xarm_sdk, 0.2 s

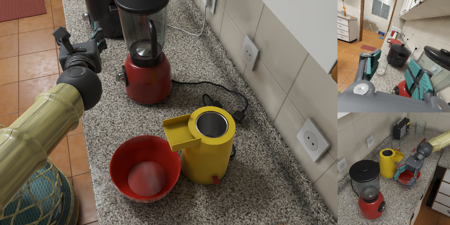R 555 -92 318, 10 97 -20, 99 -9 5, 72. Camera 581 -730 788, 19 58 -79, 95 -30 1
arm.set_servo_cartesian([555.3, -92.4, 317.5, 164.8, -78.1, 99.7])
arm.set_gripper_position(546)

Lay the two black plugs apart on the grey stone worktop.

arm.set_servo_cartesian([583.2, -115.3, 308.3, 158.4, -73.4, 98.4])
arm.set_gripper_position(455)
